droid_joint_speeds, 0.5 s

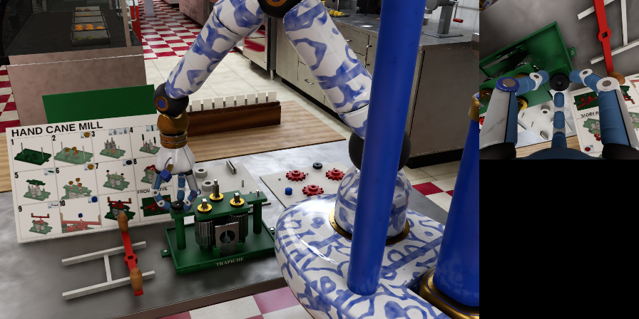R joints -45 28 -8 112 8 40 10, 395 270 146, 0 2 -100, 93 37 0, 37, tips 0 -27 147, 23 13 147, -23 13 146. Torso joints 581. Base. Camera -417 630 689, 75 -49 -44, -55 -83 -1

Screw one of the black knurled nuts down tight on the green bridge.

[0.43, 0.04, 0.53, -0.06, -0.42, 0.07, -1.86, 0.74, 0.000, 0.000, 0.000, 0.000, 0.000, 0.000, 0.000, 0.000, 0.000, 0.000, 0.000, 0.000, 0.000]
